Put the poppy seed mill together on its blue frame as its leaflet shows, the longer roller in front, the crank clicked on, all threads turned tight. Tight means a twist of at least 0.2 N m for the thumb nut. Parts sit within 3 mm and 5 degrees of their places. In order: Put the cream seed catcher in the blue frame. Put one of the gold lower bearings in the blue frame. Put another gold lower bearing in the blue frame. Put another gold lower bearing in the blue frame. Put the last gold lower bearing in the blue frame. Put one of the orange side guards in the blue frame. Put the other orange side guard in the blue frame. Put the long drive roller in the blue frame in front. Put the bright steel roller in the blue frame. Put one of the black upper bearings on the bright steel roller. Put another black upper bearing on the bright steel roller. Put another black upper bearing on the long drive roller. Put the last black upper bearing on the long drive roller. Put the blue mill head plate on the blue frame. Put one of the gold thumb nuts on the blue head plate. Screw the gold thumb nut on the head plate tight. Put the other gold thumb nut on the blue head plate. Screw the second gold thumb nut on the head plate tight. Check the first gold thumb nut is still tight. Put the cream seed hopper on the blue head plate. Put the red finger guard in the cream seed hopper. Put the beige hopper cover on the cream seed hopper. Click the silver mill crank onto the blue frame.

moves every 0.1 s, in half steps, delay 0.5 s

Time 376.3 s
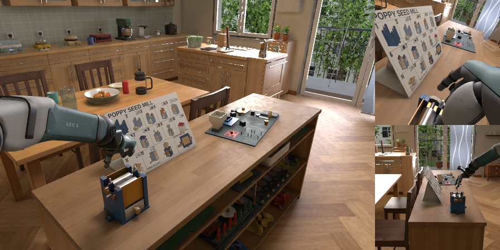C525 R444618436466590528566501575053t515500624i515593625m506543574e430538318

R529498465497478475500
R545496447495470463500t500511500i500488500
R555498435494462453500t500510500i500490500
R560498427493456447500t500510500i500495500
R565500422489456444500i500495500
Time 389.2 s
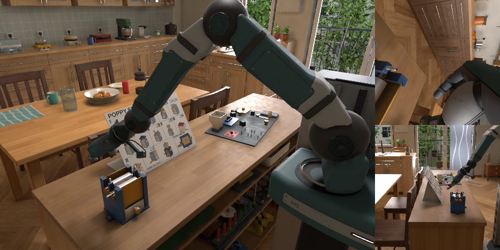C525 R430619440480574564408507462021t515522624i515572625m506543575e520509398

B476500500
B470500500
B466500499
B462500499
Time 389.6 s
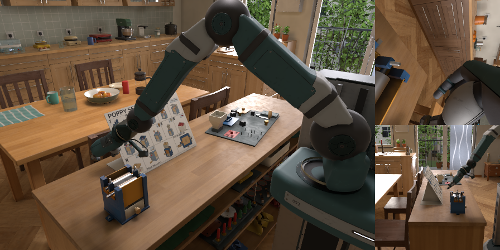C525 R432619442480574564408507463021t515522624i515572625m506543575e522509399

B458500499
B453500500
B449500500
B446500499
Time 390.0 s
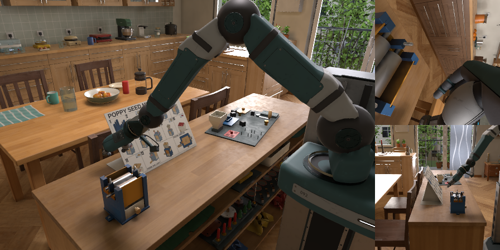C525 R440619450480574564408507462021t515522624i515572625m506543575e529509407

B443500499
B439500499
B436500500
B434500500
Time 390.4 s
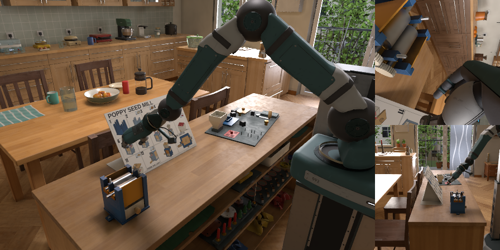C525 R454619464480574564408507463021t515522624i515572625m506543575e542509420

B432500499
B430500499
B429500499
B428500499
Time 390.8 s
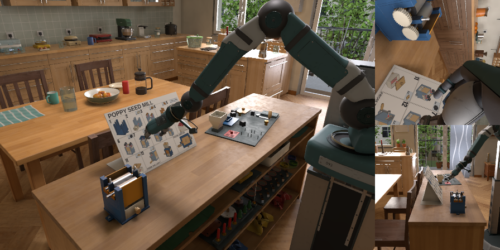C525 R472619483480574564407507463021t515522624i515572625m506543575e560509438

B427500499
B426500500
B426500500
B427500499
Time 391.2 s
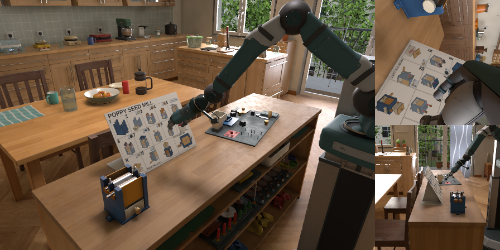C525 R493619505480574564407507463021t515522624i515572625m506543575e581509460

B427500499
B428500499
B430500499
B431500499
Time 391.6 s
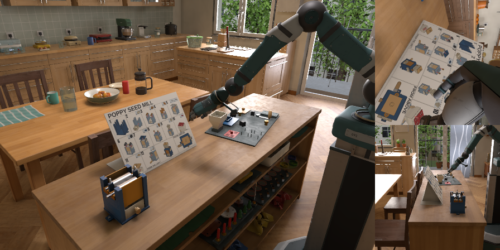C525 R516619529480574564407507463021t515522624i515572625m506543575e603509483

B433500500
B435500500
B438500500
B442500499
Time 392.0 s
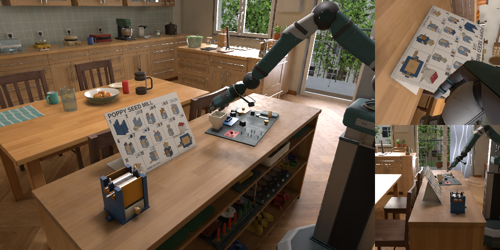C525 R539619552480574564407507463021t515522624i515572625m506543575e626509506

B445500499
B448500499
B452500500
B456500500
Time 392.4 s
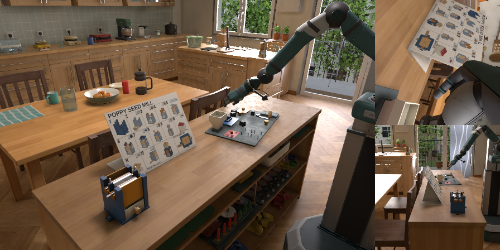C525 R559619573480574565407507463021t515522624i515572625m506543575e647509527

B460500500
B465500500
B469500500
B474500499
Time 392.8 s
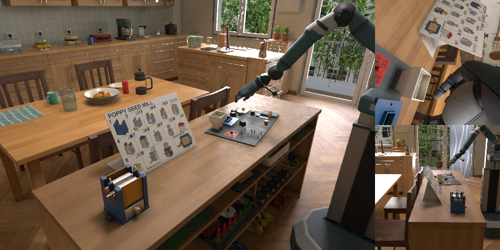C525 R576619590480574565407507464021t515522624i515572625m506543575e664509545

B479500499
B484500500
B488500500
B494500500
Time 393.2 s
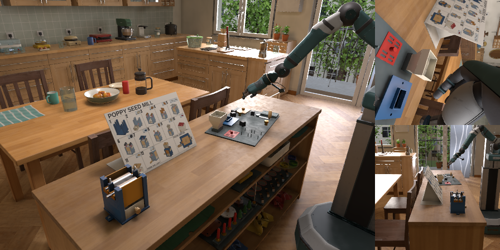C525 R588619602480574565407507464021t515522624i515572625m506543575e677509558

hold
hold
hold
hold
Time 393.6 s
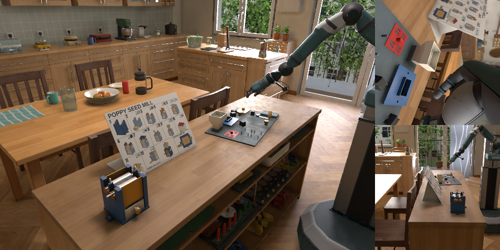C525 R595619609480574565407507464021t515522624i515572625m506543575e684509565

R500530500
R496566499
R494592501
R494602501
